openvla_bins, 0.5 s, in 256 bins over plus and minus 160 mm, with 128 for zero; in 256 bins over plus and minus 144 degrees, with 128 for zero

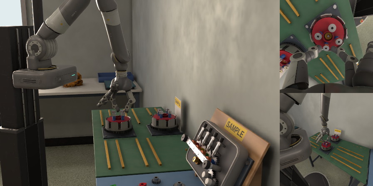R -96 82 1773, 0 98 22, -91 -8 40, 28, tips 0 -27 176, 30 124 157, 0 24 178, -30 125 157. Base. Camera 594, -1 -98 -22

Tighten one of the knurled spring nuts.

128 130 128 128 128 128 30 128 131 128 128 128 128 128 124 128 128 128 128 128 128 128
